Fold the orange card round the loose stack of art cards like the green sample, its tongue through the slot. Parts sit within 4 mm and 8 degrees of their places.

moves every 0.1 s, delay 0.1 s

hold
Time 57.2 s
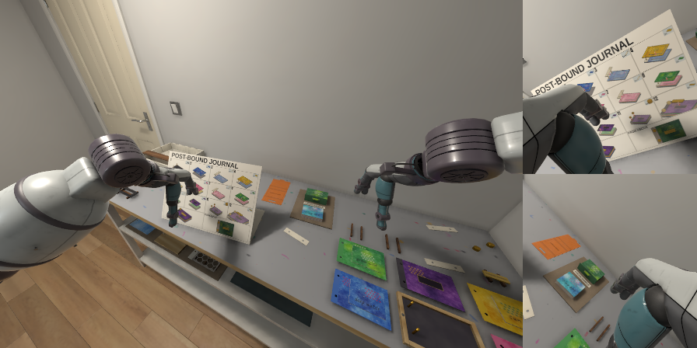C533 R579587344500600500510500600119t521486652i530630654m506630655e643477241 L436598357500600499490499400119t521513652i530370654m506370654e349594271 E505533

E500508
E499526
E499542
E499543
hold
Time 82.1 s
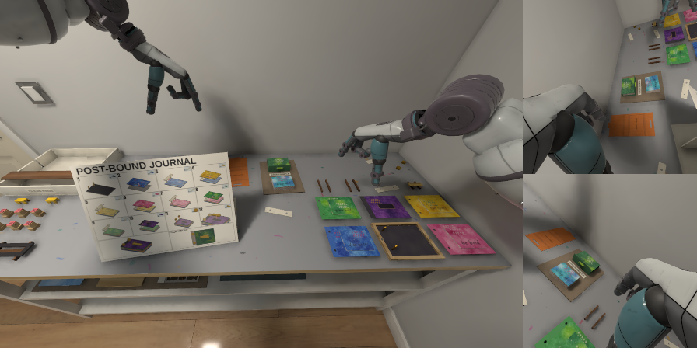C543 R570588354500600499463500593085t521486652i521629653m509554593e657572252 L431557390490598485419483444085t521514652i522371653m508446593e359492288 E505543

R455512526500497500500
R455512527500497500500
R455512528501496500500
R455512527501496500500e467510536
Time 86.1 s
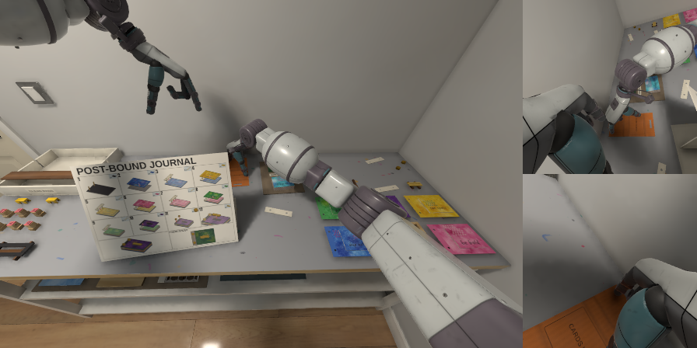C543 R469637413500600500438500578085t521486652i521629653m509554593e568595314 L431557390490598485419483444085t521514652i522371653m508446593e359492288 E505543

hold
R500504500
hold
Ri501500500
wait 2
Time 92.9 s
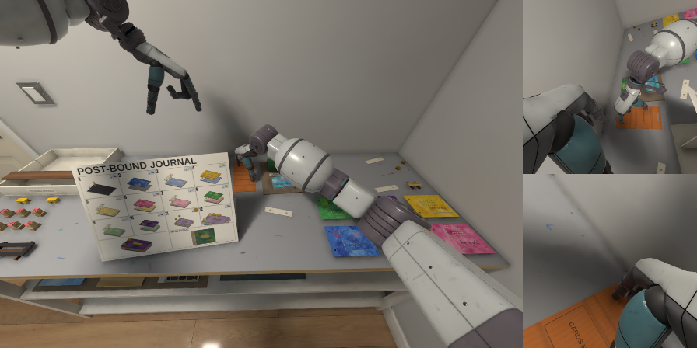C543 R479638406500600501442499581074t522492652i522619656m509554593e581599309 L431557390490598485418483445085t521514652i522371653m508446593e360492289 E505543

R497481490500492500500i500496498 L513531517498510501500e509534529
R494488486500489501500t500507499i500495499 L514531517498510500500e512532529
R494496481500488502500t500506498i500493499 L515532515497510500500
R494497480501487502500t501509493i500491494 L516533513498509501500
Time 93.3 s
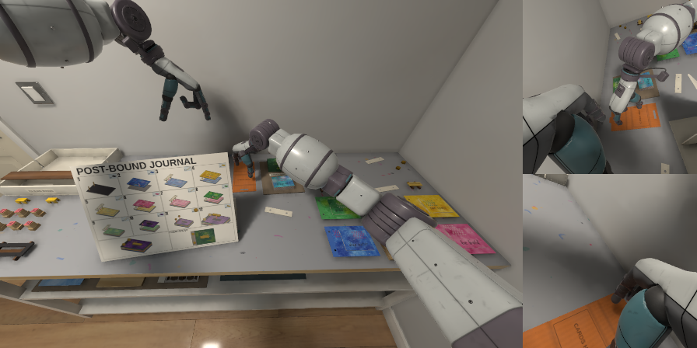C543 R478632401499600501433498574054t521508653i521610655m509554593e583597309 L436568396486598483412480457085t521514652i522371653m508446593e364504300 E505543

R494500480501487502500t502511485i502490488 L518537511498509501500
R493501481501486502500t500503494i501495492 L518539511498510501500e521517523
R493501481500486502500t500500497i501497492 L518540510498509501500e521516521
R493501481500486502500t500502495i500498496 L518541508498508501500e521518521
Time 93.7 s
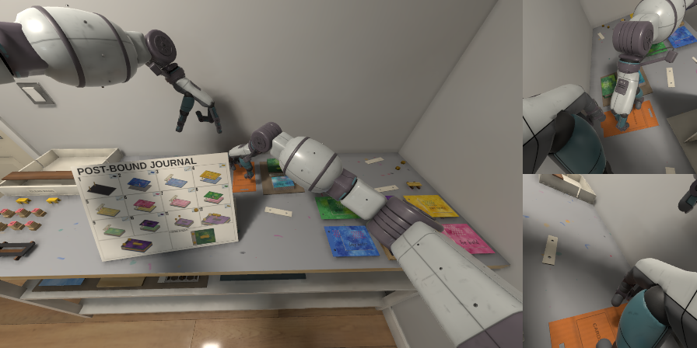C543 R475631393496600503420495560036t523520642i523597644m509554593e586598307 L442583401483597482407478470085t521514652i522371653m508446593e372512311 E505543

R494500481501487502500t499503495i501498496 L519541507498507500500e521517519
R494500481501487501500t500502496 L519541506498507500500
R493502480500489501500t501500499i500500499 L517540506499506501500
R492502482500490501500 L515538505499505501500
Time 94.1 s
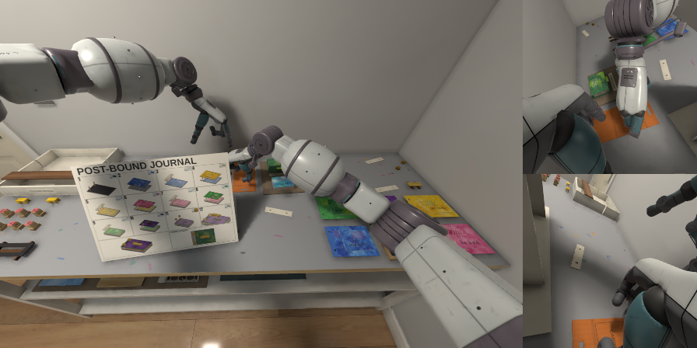C543 R472631385494600504410493543033t522521638i524595639m509554593e589599305 L450600404480596481405476481085t521514652i522371653m508446593e382520319 E505543

R493505485500492501500 L512535504499504500500e516517512
R494505487500494501500 L510534503499503500500e515517511
R495506489499495501500 L508531502499502500500e512515508
R496506492500496501500 L506529501
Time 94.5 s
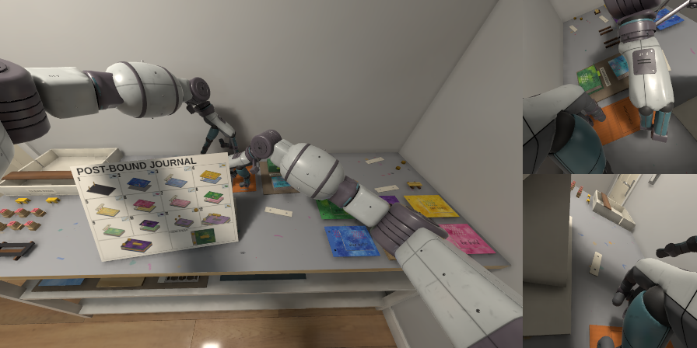C543 R469633378492600504406491532033t524521638i524595639m509554593e589601304 L455615406478595480404475488085t521514652i522371653m508446593e389528324 E505543

R496507493 L502526501500501500500
R496506494 L501521500
R497505496 L500513499
hold
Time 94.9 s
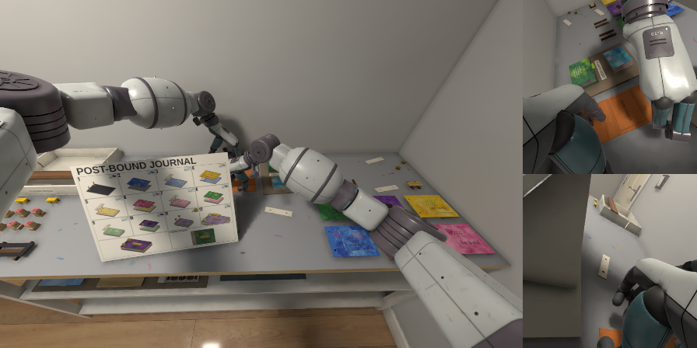C543 R467635375491600503405491529033t524521638i524595639m509554593e589603303 L457626406477595479404475490085t521514652i522371653m508446593e392534326 E505543

hold
hold
hold
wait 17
R498507502 L499510500
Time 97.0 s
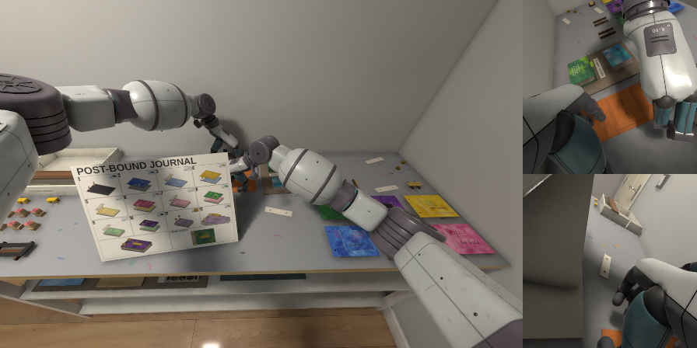C543 R467636375491600503405491529033t524521638i524595639m509554593e588603303 L457627406477595480404475490085t521514652i522371653m508446593e392534326 E505543

R497513503 L497520499e501507500
R497514502 L497521499
R499509502 L499512501
R500507500 L501507500
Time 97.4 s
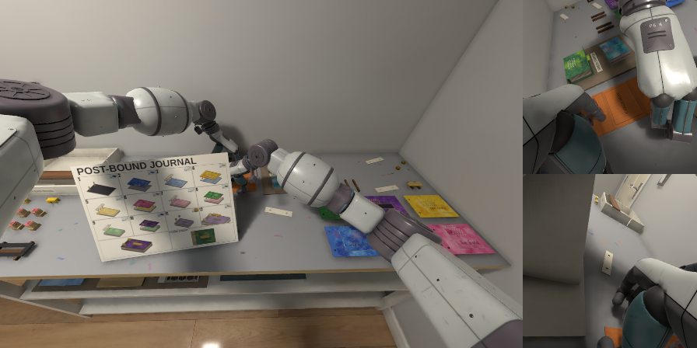C543 R466640375491600503405491529033t524521638i524595639m509554593e587605302 L456634406477595480404475490085t521514652i522371653m508446593e392537326 E505543

R501506500 L501506500
R500506500 L500505500
L499505500500500500500
hold
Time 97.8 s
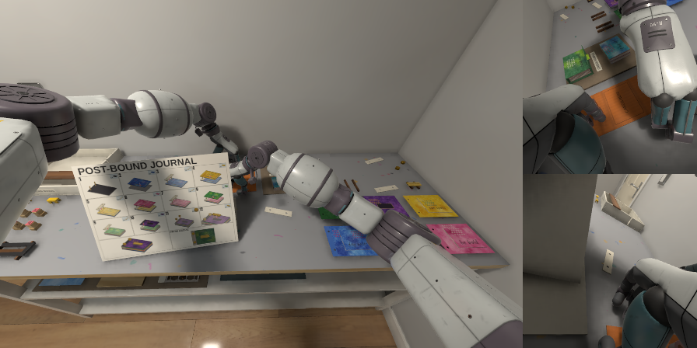C543 R466641376491600503405491529032t523522637i524595639m509554593e586606303 L456635406478596480404476489085t521514652i521371653m508446593e392539328 E505543

Li501499500
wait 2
Rt501498502
Li501498499
hold
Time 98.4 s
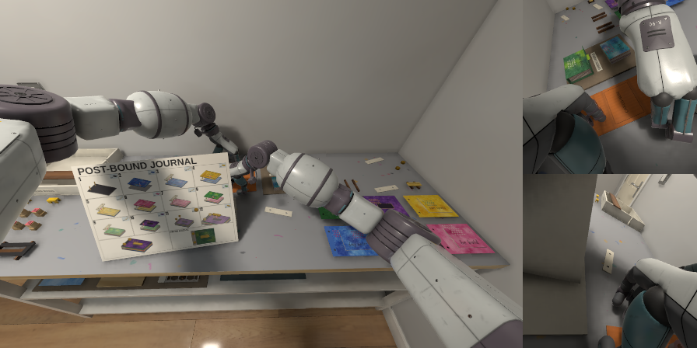C543 R466641376492600503405491529033t523522637i524595639m509554593e586605303 L456635406479596480403477489085t521514652i522371653m508446593e392539327 E505543

Li501499499
Li501501500
Li501503501
Li501505502
Li501507502
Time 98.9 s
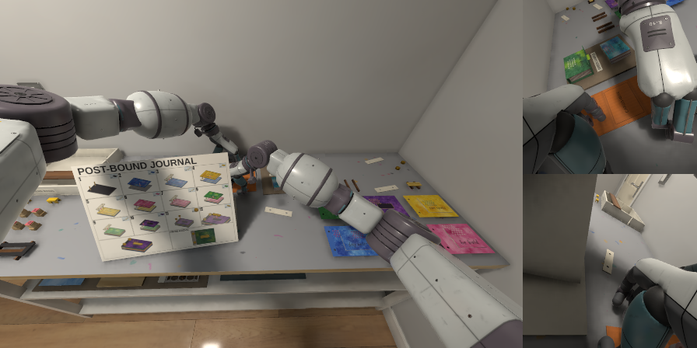C543 R466641376492600503405491529033t523522637i524595639m509554593e586605303 L456635406479596480403477489085t521514652i522371652m508446593e392539327 E505543

Rt501498502 Li501508503
Li501510503
Li501511503
hold
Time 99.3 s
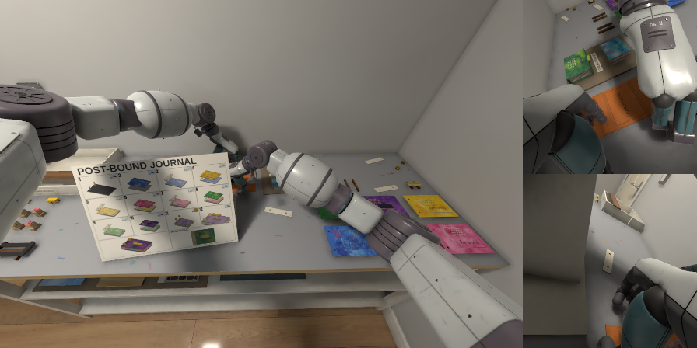C543 R466641376492600503405491529033t524522637i524595639m509554593e586605303 L457635406479596481403477489083t521514652i522376654m508446593e392539327 E505543

Li500508502
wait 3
Li500505501
Rt501497502
Li500504501
Li500504500
Li500503500
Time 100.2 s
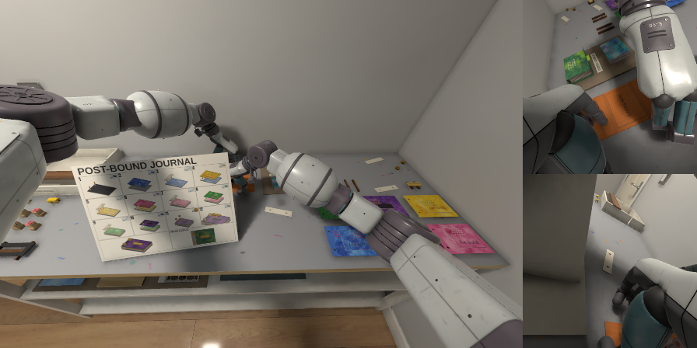C543 R466641376492600503405491529033t524522637i524595639m509554593e586605303 L457635406479596480403477489081t521514652i522379655m508446593e392539327 E505543

hold
hold
Li500504501
hold
Li500505501
hold
Li500506501
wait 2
Li500506501
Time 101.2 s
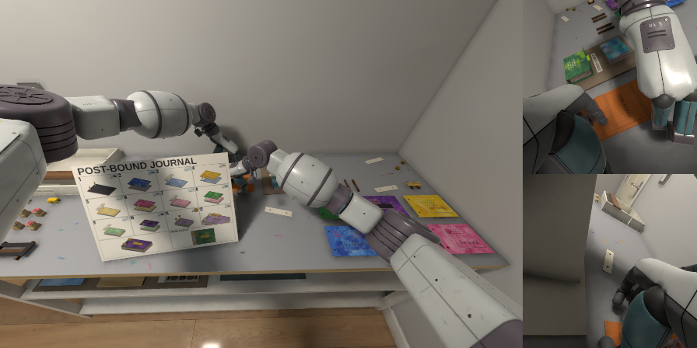C543 R466641376492600503405491529033t524521637i524595639m509554593e586605303 L457635406479596480403477489081t521514652i522380655m508446593e392539327 E505543

hold
Li500506502
Li500507502
hold
Li500505501
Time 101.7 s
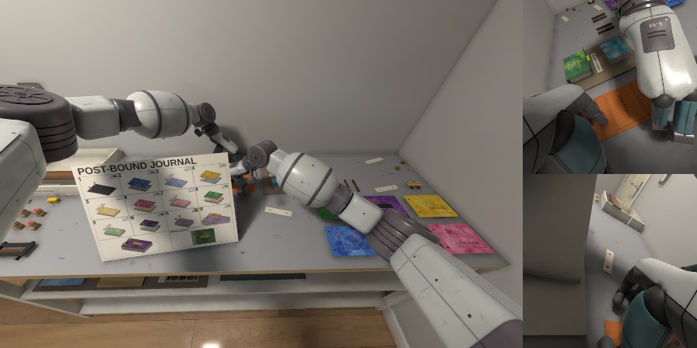C543 R466641376492600503405491529033t524521637i524595639m509554593e586605303 L457635406479596480403477489080t521514652i522381656m508446593e392539327 E505543

hold
Li500503500
Li500502500
Li500501500
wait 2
Rt501497501
hold
Li500501500
hold
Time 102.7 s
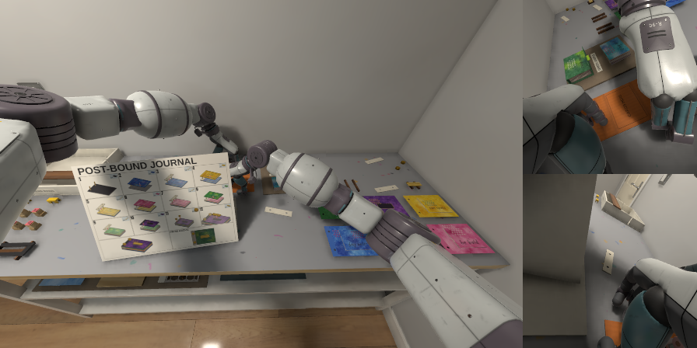C543 R466641376492600503405491529033t523521637i524595639m509554593e586605303 L456635406479596480403477489081t521514652i522380655m508446593e392539327 E505543

hold
Li500502501
Li500503501
Li500501500
hold
Rt500498502 Li500500499
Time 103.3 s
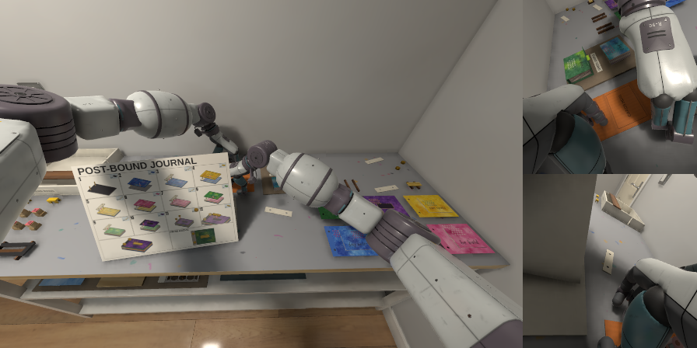C543 R466641376492600503405491529033t523521637i524595639m509554593e586605303 L456635406479596480403477489080t521514652i522380655m508446593e392539327 E505543

Li500501500
Li500500501
Rt500498501 Li500501501
Li500501500
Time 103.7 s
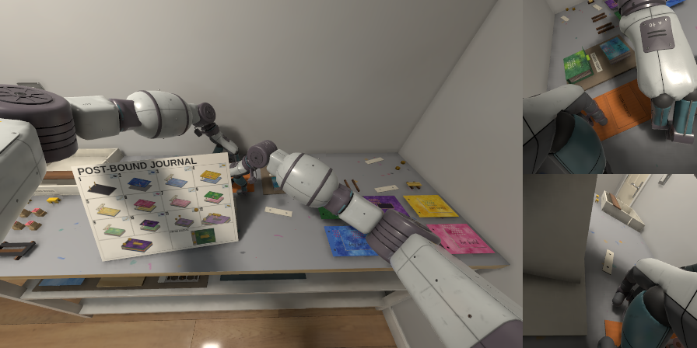C543 R466641376492600503405491529033t523521637i524595639m509554593e586605303 L456635406479596480403477489081t521514652i522380655m508446593e392539327 E505543

Li500500499
Rt500499501 Li500496498
Li500493498
Li500490497
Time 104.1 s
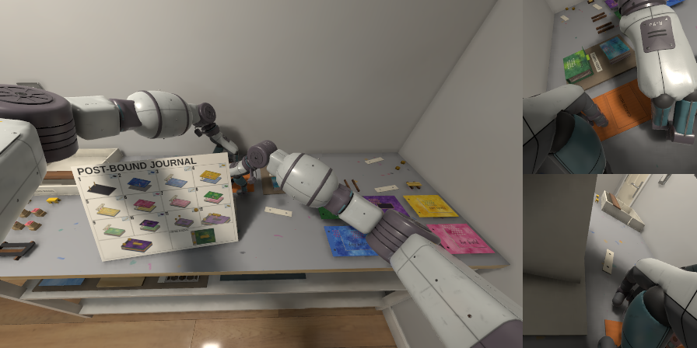C543 R466641376492600503405491529033t523521637i524595639m509554593e586605303 L456635406479596480403477489079t521514652i522383656m508446593e392539327 E505543

Li499489496
Li499488496
Li499487495
Li500487495
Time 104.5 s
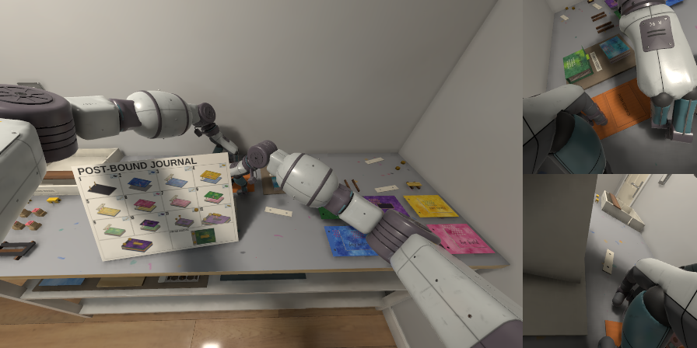C543 R466641376492600503405491529033t523521637i524595639m509554593e586605303 L456635406479596480403476489082t521514652i522378655m508446593e392539327 E505543

Li500488496
Li500490496
Rt500499501
hold
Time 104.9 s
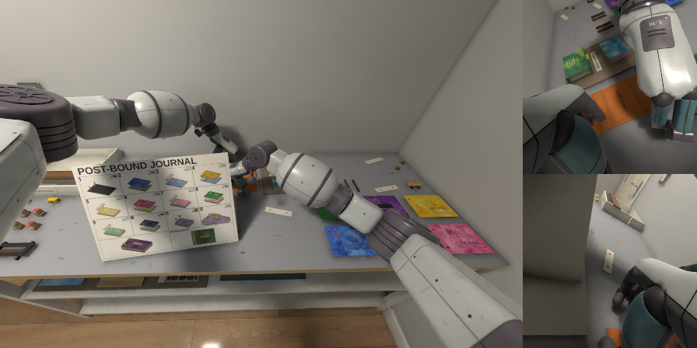C543 R466641376492600503405491529033t523521637i524595639m509554593e586605303 L456635406479596480403476489086t521514652i522368652m508446593e392539327 E505543

R501503501 L501503501
R502501502 L501504501i500496498
R502500504500499500500 L501504500
R502500505t499499501
R500500504 L500504500
R500499503t498500500 Li500495498
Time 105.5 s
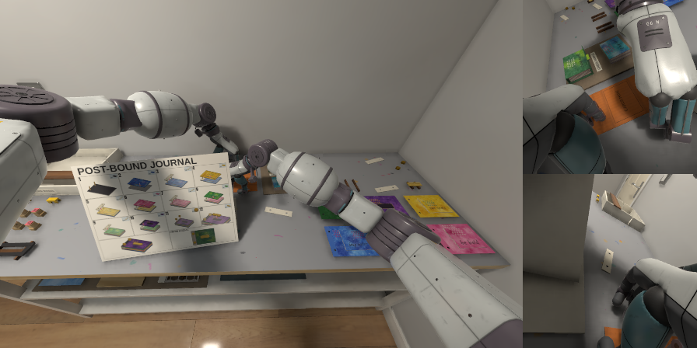C543 R466641377492600503404491528033t524521638i524595639m509554593e586605303 L457635406479596480403477489085t522514652i522370653m508446593e392539327 E505543

R500498502
R501497502
R500496502t497501500
R500494503e501494504 Li500496499
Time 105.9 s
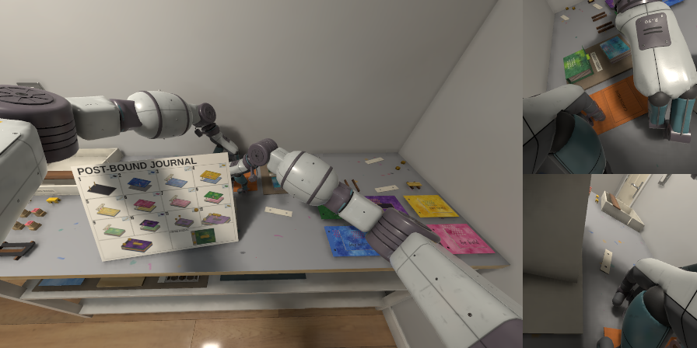C543 R466640377492600503405491528034t524520638i524595639m509554593e586604303 L457635406479596480403477489086t522514652i521369652m508446593e392539327 E505543

R500492504t497502500 Li500497499
R500490505t497502499
R500495500 Li501499500
R501502493 Li502500500
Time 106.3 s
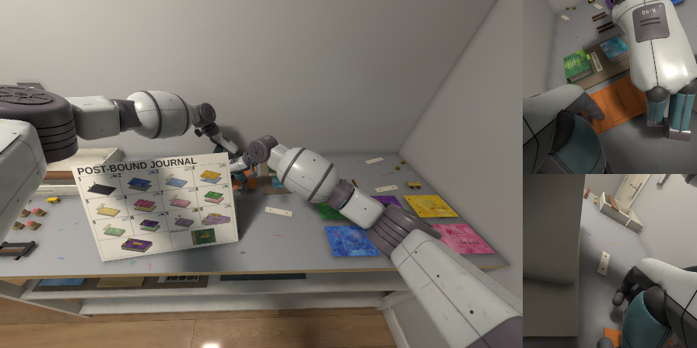C543 R466637378492600503405491529034t524521638i524595639m509554593e586602305 L457635406479596480403477489087t522514652i520367651m508446593e392539327 E505543

R501510492 Li502501501
R501511496t501500500
R500510500 Li502502501
R500506503t502499500 L500504499499500502500
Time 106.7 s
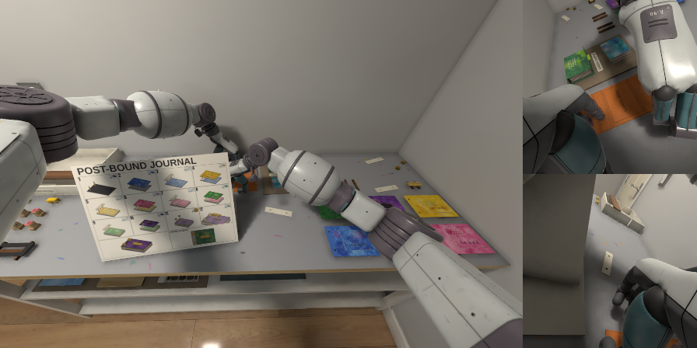C543 R466639375492600503405491528032t521522637i524595639m509554593e587604303 L457635406479596480403477489087t521514652i521368652m508446593e392539327 E505543

R499503504 Li502502501
R499500504 Li502503501
R500496502 L499505499
R500492502
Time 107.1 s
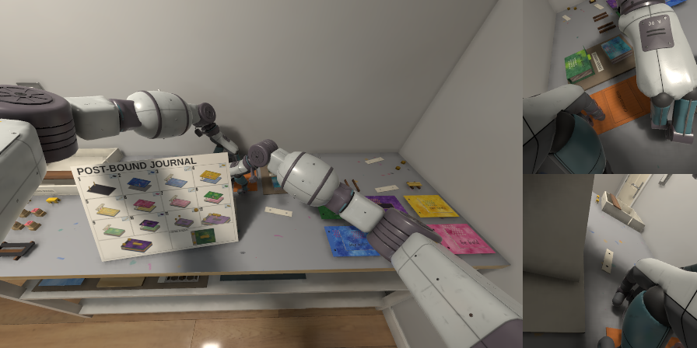C543 R466641377492600503404491528033t523521637i524595639m509554593e587604303 L457635406480596480403477488086t521514652i521369652m508446593e392539327 E505543

R500489502 Li501504501
R499488502500498500500
R499486503500497500500
R499484505500497500500 Li501506502
